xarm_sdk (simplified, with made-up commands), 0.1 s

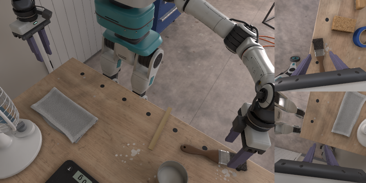R 467 -83 116, 0 0 -100, 99 15 0, 38. L 381 687 67, 7 3 -100, 93 36 8, 80. Camera 769 559 665, -53 -33 -78, -57 82 5
right.set_servo_cartesian([466.6, -83.4, 115.7, 179.8, -0.2, 98.5])
right.set_gripper_position(252)
left.set_servo_cartesian([381.0, 687.2, 67.1, 175.4, -0.3, 111.3])
left.set_gripper_position(529)

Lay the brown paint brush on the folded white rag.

right.set_servo_cartesian([467.0, -83.6, 115.5, 179.8, -0.2, 98.5])
left.set_servo_cartesian([380.5, 684.4, 55.2, 178.1, -0.2, 110.8])
